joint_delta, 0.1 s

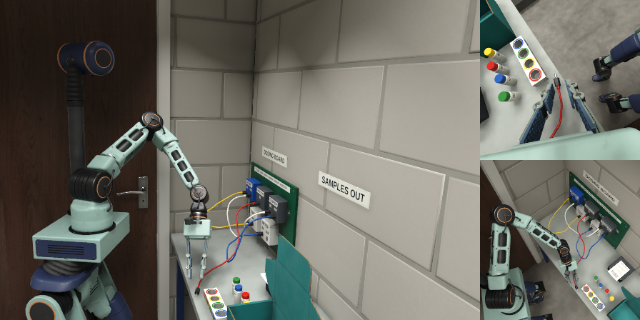R joints -75 58 -56 126 32 32 89, 381 24 61, 5 -53 -85, -100 -3 -4, 29. Torso joints 388. Base. Camera 588 -1190 700, -5 98 -19, 100 6 4

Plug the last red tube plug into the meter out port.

R564498535478506490460500 B500500500
